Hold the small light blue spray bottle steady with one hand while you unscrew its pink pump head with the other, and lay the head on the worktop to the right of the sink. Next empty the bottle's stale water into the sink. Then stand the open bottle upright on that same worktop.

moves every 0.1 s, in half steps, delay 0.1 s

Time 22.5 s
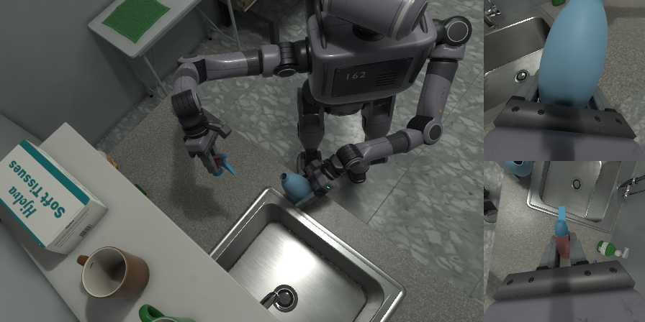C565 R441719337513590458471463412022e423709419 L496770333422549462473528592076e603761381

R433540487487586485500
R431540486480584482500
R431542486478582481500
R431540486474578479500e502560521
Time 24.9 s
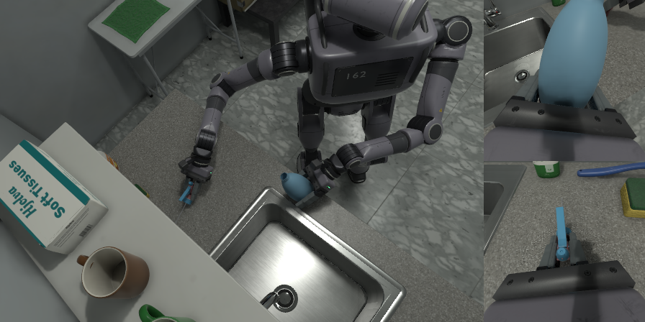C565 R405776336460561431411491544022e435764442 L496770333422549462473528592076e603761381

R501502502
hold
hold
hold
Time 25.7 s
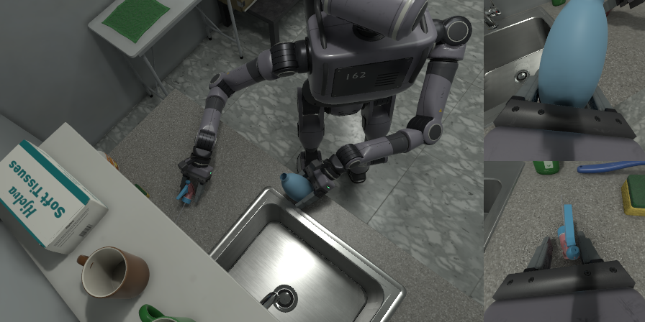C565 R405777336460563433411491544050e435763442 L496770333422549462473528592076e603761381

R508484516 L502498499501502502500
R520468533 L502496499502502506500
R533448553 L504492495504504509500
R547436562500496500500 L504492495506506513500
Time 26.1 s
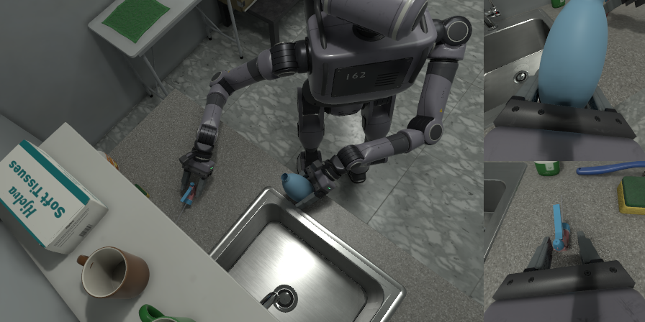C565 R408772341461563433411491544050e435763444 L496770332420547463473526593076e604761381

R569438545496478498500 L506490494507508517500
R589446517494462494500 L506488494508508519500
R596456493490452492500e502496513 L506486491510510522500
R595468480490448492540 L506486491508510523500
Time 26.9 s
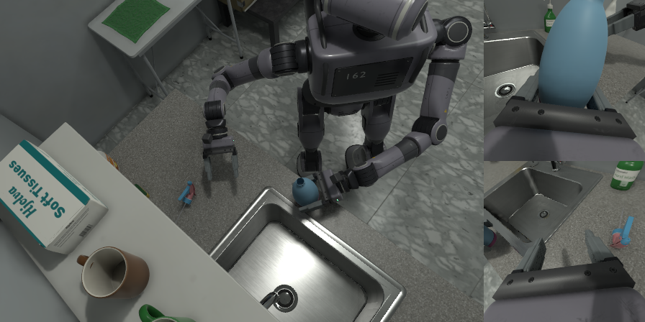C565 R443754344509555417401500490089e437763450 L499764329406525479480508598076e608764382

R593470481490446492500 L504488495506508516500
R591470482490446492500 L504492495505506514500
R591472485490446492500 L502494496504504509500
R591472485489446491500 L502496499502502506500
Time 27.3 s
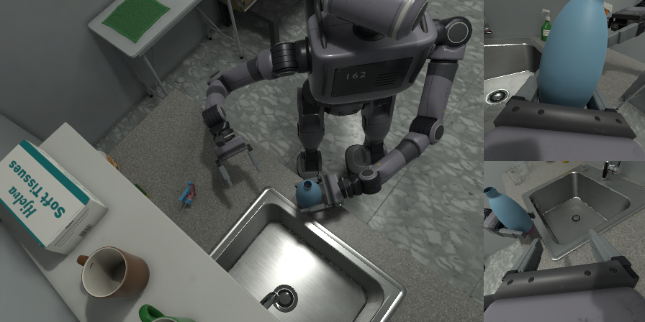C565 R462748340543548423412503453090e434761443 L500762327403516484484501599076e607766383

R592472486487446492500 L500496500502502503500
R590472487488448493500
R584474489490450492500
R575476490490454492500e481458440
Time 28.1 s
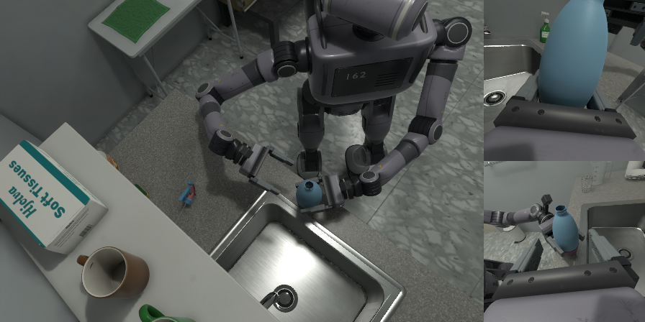C565 R492738335584534459456500410090e427749422 L500762327402514485485500599076e606766384

R501500502500500500500
hold
hold
R518508490
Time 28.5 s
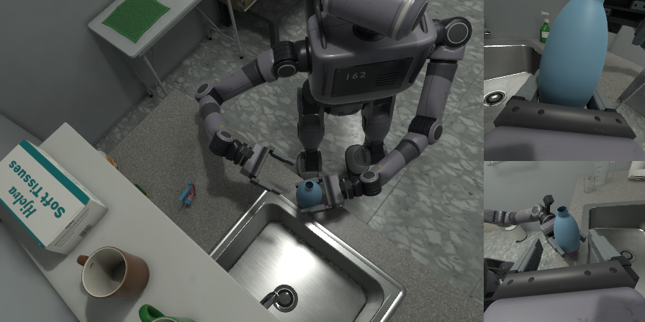C565 R492738335585535460457500410090e427749421 L500762327402514485485500599076e606766384

R537516480
R555522470501500502500
R566528465503500501500 L500500500
R570528465
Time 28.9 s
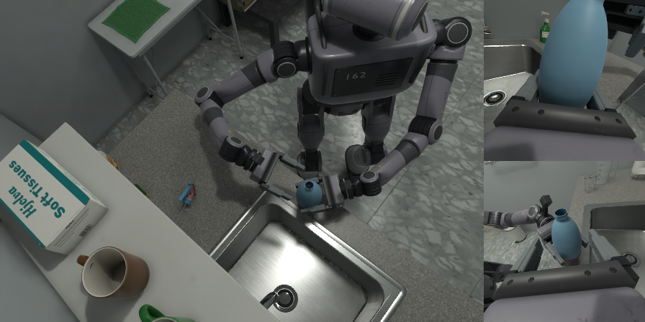C565 R501742331585535460457501410090e427748416 L500762327402514485485500599076e606766384

R567528467
R551522475
R535514484
R518506490
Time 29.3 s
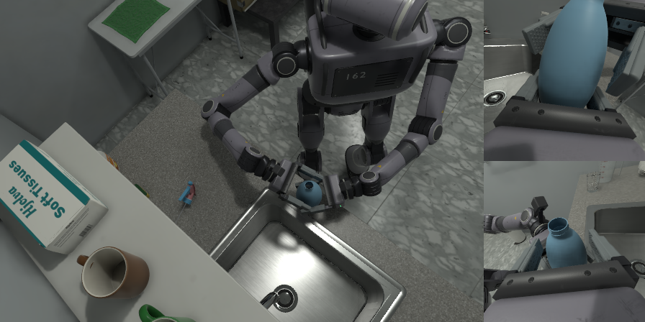C565 R513747325585535460457501410090e432752406 L500762327402514485485500599076e606766384

hold
hold
R499500503500500500494
hold
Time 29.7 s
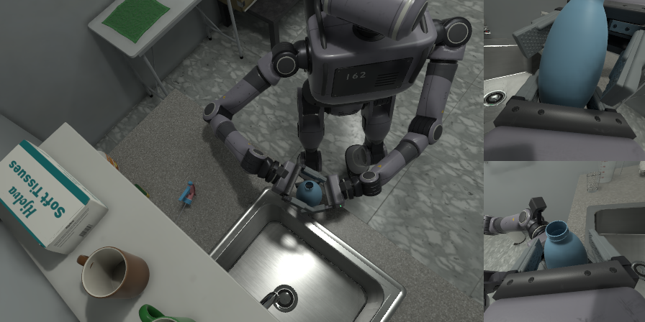C565 R515748324585535460457501410090e434753404 L500762327402514485485500599076e606766384

R500500500
hold
R500500500500500500494
hold
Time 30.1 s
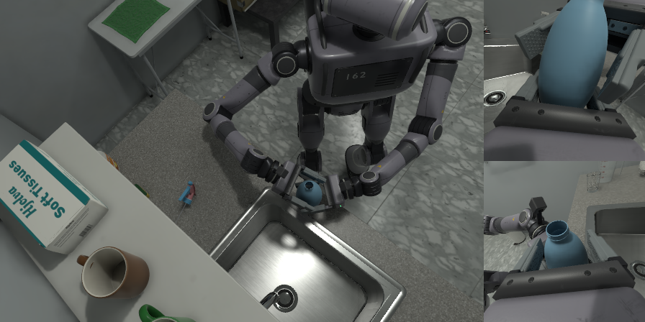C565 R515748324585535460457501410078e434753404 L500762327402514485485500599076e606766384

R500500500500500500494
hold
R500500500500500500494
hold
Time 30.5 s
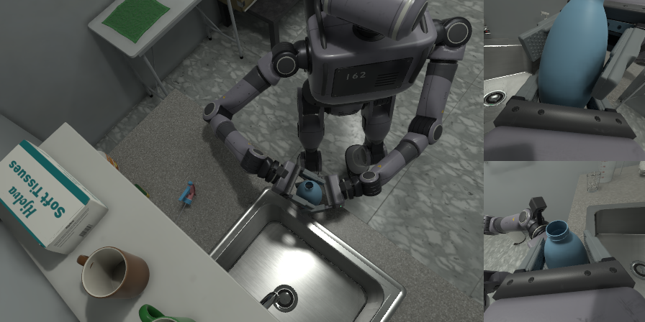C565 R515748324585535460457501410069e434753404 L500762327402514485485500599076e606766384

R500500500500500500494
hold
R500500500500500500494
hold
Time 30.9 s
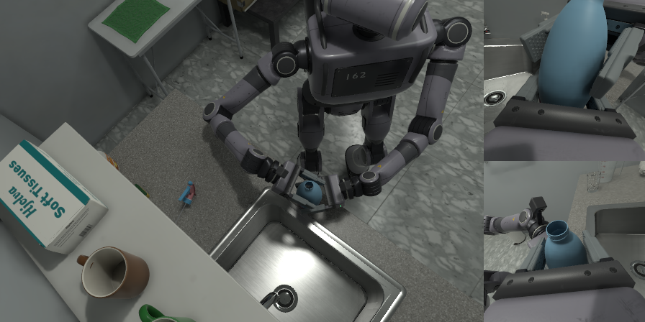C565 R515748324585535460457501410068e434753404 L500762327402514485485500599075e606766384

hold
L500500500500500500519
hold
hold
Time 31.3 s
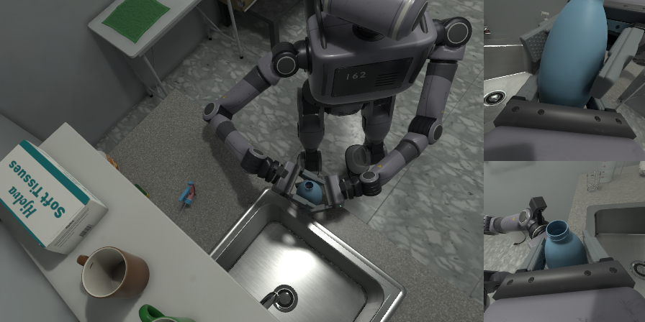C565 R515748324585535460457501410068e434753404 L500762327402514485485500599075e606766384

hold
hold
hold
L514498503
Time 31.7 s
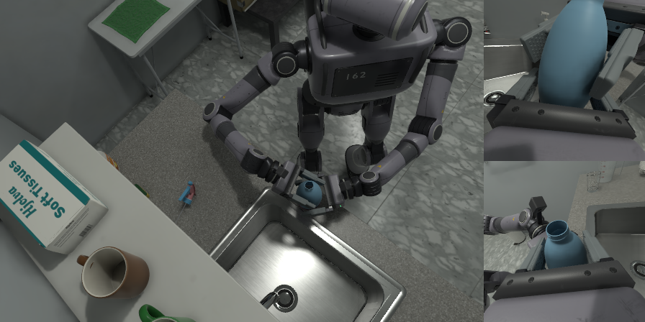C565 R515748324585535460457501410068e434753404 L500762327402514485485500599094e606766384

L537496504
L568492507
L594486511
R495500489502504496500 L607482515501500490500
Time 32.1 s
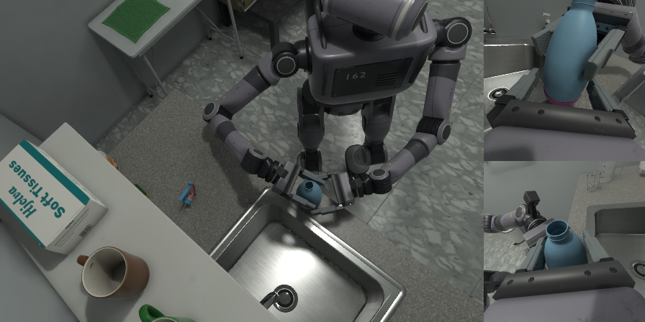C565 R515748324585535460457501410069e434753404 L510761328402514485485500599094e613768384

R486500468508510490500 L604476514502500474500
R473502441517516482500 L585474512505500461500
R460504416525524473500 L566476509507500457500
R452506400530528470500 L548480506506500462500
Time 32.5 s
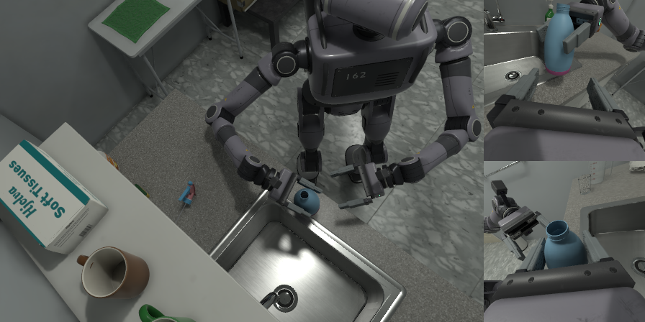C565 R511748316584531456451513414069e435755402 L529756331407533486485500599094e633764382

R447506393531532467500 L532484505504500471500
R449506399537532465500 L518492502502500482500
R455506412547532459500
R468506435555530453500
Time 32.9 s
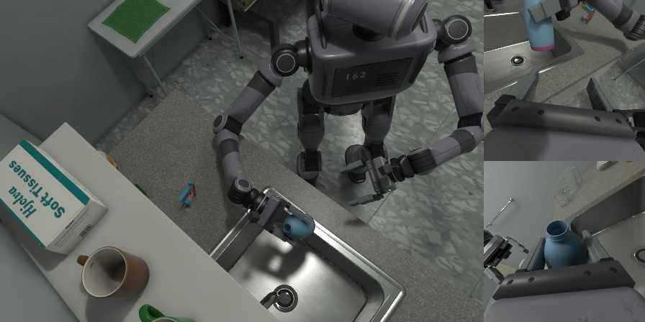C565 R502749297581523446442542430069e442757394 L535754332414549486485500599094e638754377

R481506465558526454500
R491504487557520456500 L499498503
R496502498557518459500
R500504500557516459500
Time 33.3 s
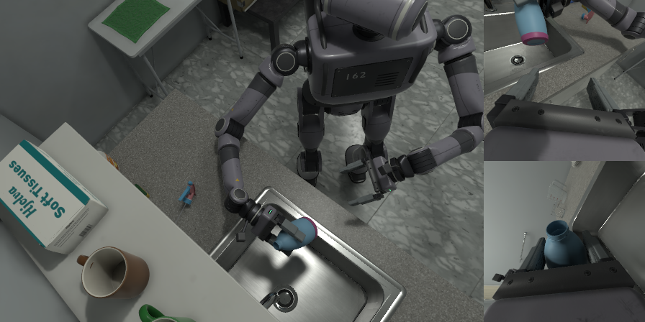C565 R497751288578520441455584471069e444756390 L535754332414550487485500599094e638754376

R500504500556516458500
R500506500556514458500
R500506500556514458500
R500504500556516458500
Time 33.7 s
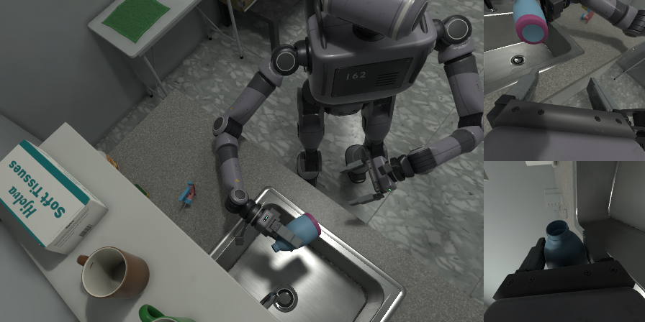C565 R497752288578521441482598512069e443754390 L535754332414550487485500599094e638754377

R500504500556516458500
R501504502554514459500 L500500500
R500504500554514459500
R500504500556516458500
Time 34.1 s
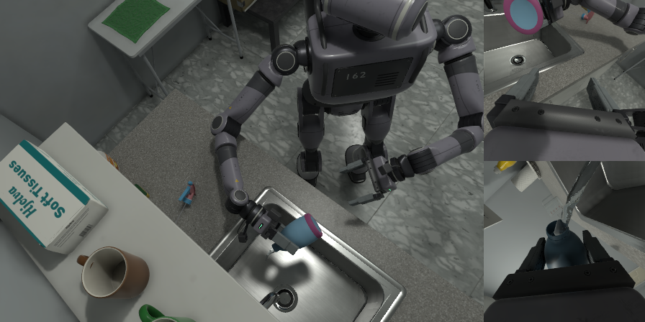C565 R497753288578521441514586549069e442753390 L535754332414550487485500599094e638754377

R500504500556516458500
R500504500554516459500
R498506501556514458500
R501506502551512461500
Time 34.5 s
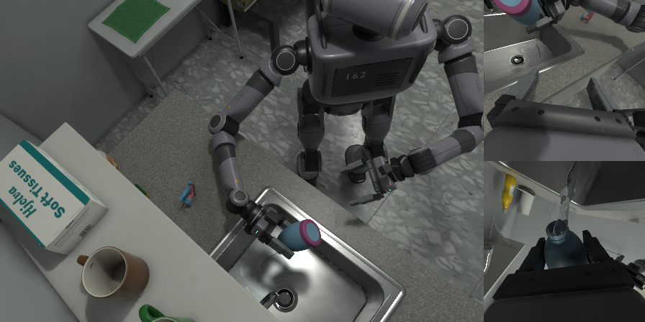C565 R497754287577521440543552574068e440751391 L535754332414550487485500599094e638754377

R500504500543512466500
R500502500529508478500e500500500
hold
hold
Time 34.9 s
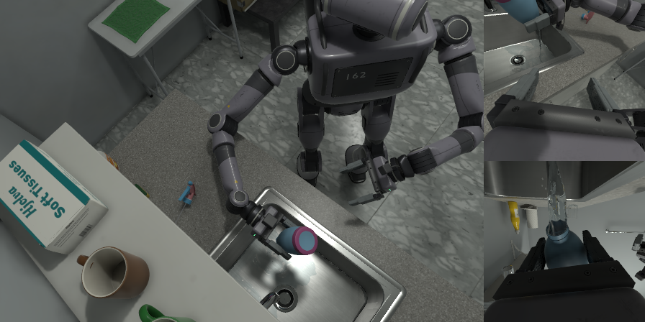C565 R497755288578521440556520580068e440750391 L535754332414550487485500599094e638754377

R500500500500500500500
hold
hold
hold
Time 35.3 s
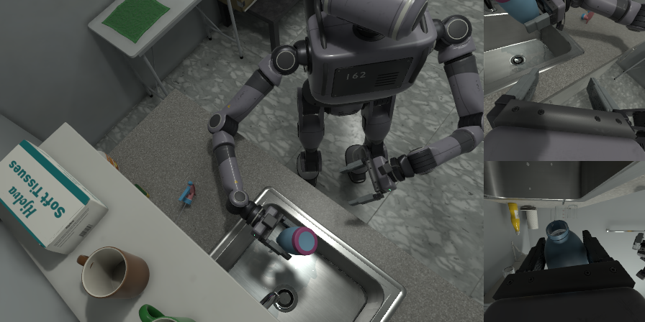C565 R497755288578521441556520580068e440750391 L535754332414550487485500599094e638754377

hold
hold
hold
hold
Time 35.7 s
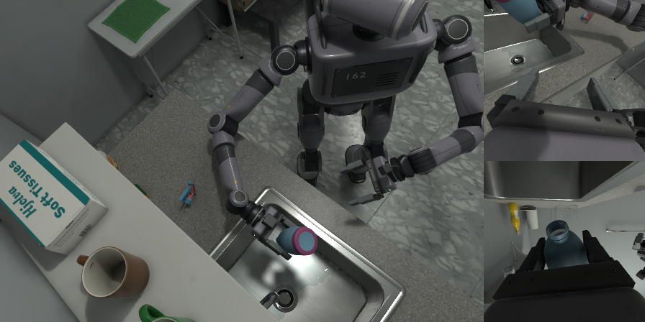C565 R497755288578521441556520580068e440750391 L535754332414550487485500599094e638754377

hold
hold
R499498503485496513500
R497496507467490527500
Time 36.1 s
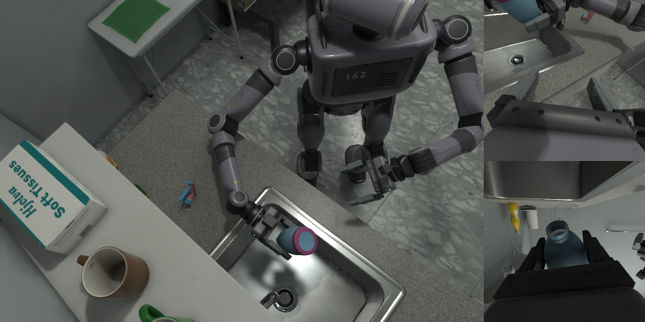C565 R497755288578521441556521580068e440750391 L535754332414550487485500599094e638754377

R493494512450484544500
R488494515436480555500
R487494516426478562500
R487494516423476564500
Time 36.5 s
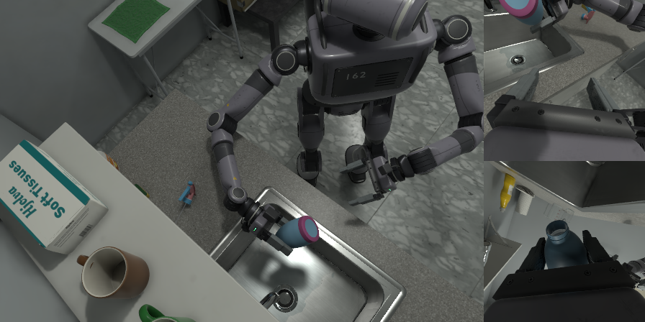C565 R495754290577524441531566568068e439750392 L535754332414550487485500599094e638754377

R488494515424476566500
R488492515422476567500
R486492519422476567500
R482492527423476564500
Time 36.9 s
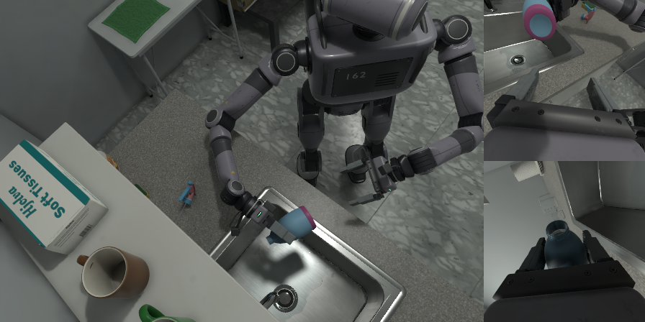C565 R493752293575527440483596522068e437751395 L535754332414550487485500599094e638754377

R466494550427476564500
R450496570430476561500
R447498575448480547500
R454500567465484533500
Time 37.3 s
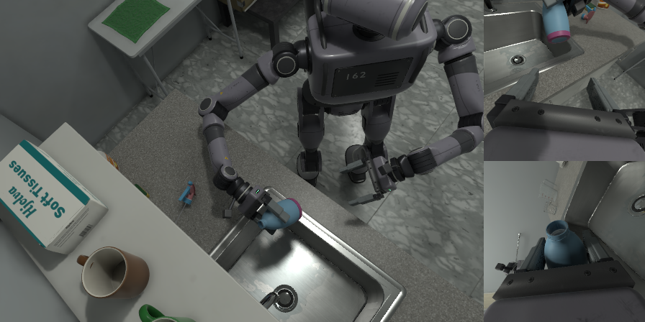C565 R485751305572529437443576469068e431749406 L535754332414550487485500599094e638754377

R459500564473488528500e475476567
R459500564475488527500e491508566
R455500566475488527500e506538566 L500500500
R451502567474488525500e513548566
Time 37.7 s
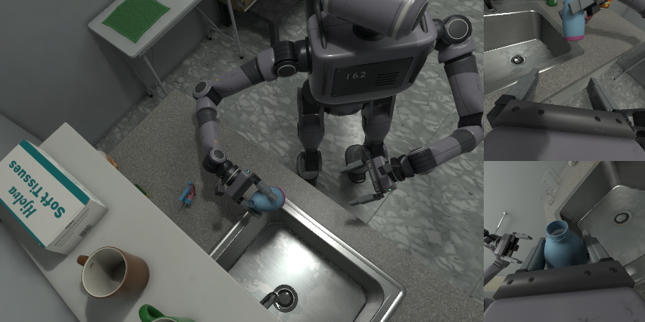C565 R476751318571531437432554450068e426745421 L535753332414550487485500599094e638753377

R444502579468488531500e522554572
R436502591464486536500
R431506597461484538500
R431514595462484537500
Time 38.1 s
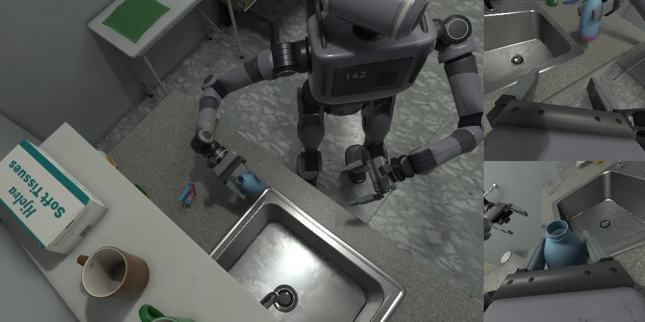C565 R464751335569533436428523434068e430756436 L535754332414550487485500599094e638753377

R451534567475488527500
R477556535487494513500
R495558511
R498542501
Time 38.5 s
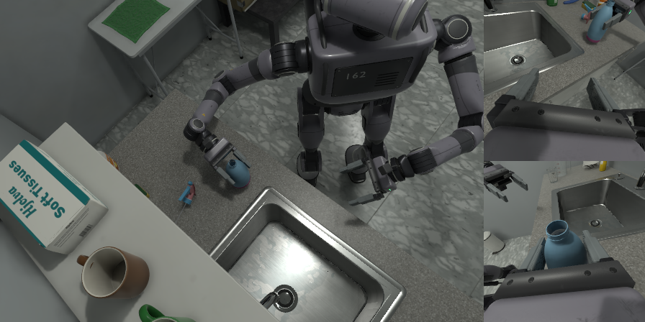C565 R456759347568534435431500428068e437765447 L535754332414550487485500599094e638753377

R498522501
R500508500
hold
hold
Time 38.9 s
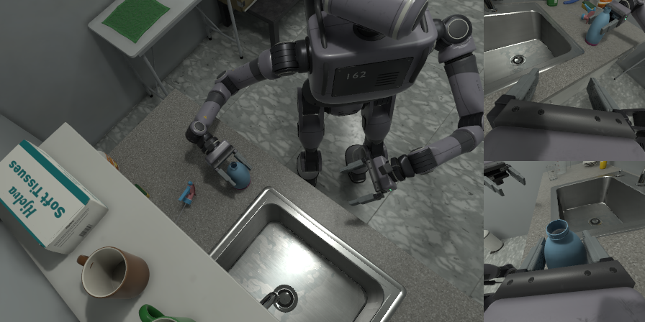C565 R455762347568534435431499428068e439767448 L536753332414550487485500599094e638753377

R500504500503500498518
R499502498503500498526
hold
R500502500502500499500
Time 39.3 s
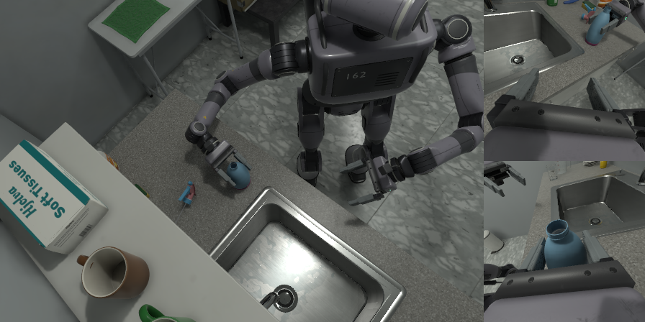C565 R455762347568534435431500427068e439767447 L535754332414550487485500599094e638754377

hold
hold
hold
R497498502
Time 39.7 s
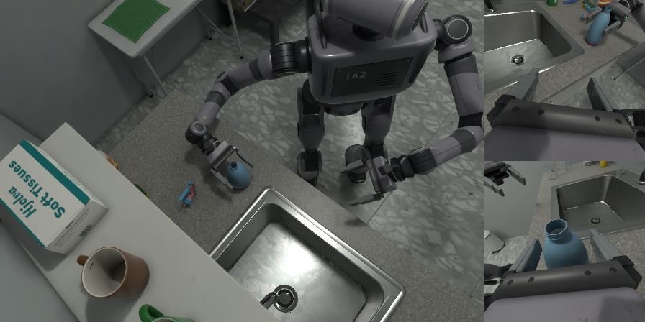C565 R455763347568535436431501427094e439767447 L535754332414550487485500599094e638753377

R484492516
R466482532
R445470551501500502500
R432456563506500506500
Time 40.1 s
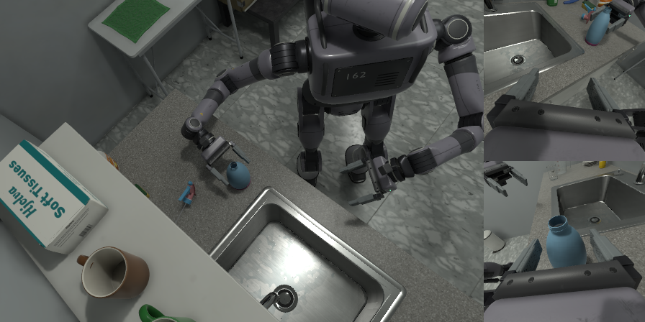C565 R451760351568535435431501428094e439766449 L535754332414550487485500599094e638753377

R435442561516500516500
R447432550521500524500
R463440535521500524500
R476456521517500518500
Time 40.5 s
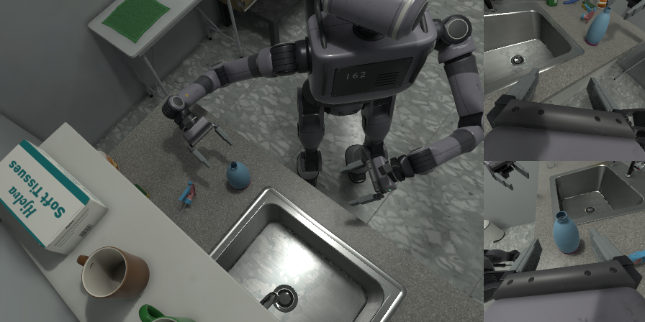C565 R438748363563549440431500428094e434758452 L535754332414550487485500599094e638753377

R488476511
R495492503504500502500
R500500500
hold
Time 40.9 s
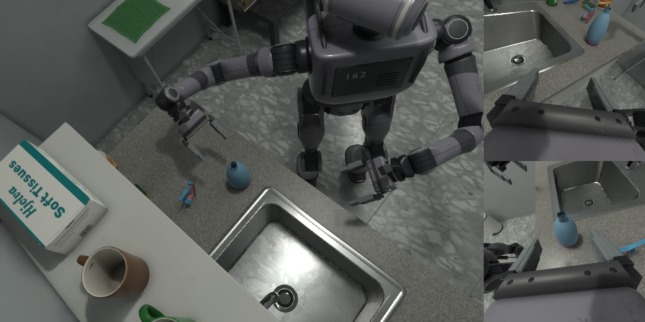C565 R436744365560556443431500428094e431753450 L535754332414550487485500599094e638753377

hold
hold
hold
hold
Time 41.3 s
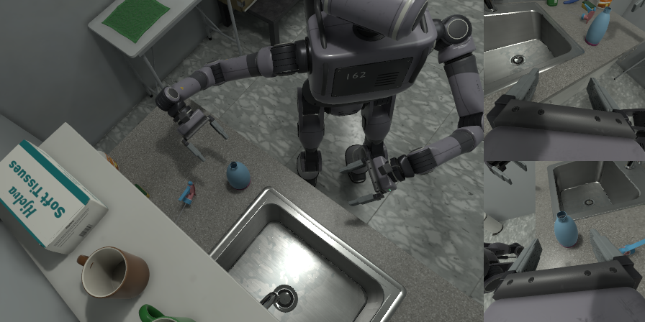C565 R436744365560556443431501428094e431752450 L535754332414550487485500599094e638753377

hold
hold
hold
hold
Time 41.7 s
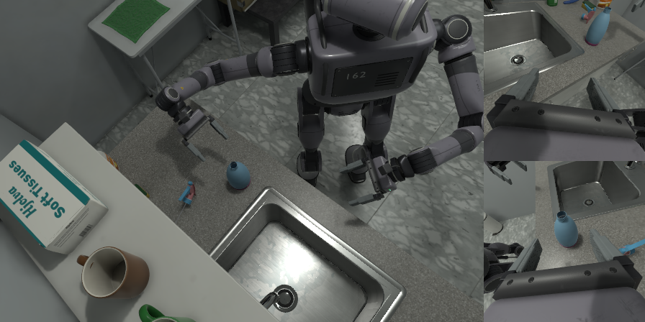C565 R436744365560556443431501428094e431752450 L535754332414550487485500599094e638753377

hold
hold
hold
hold
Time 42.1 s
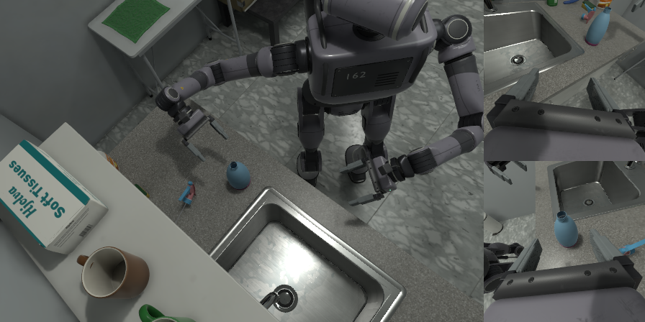C565 R436744365560556443431501428094e431753450 L535754332414550487485500599094e638753377

done
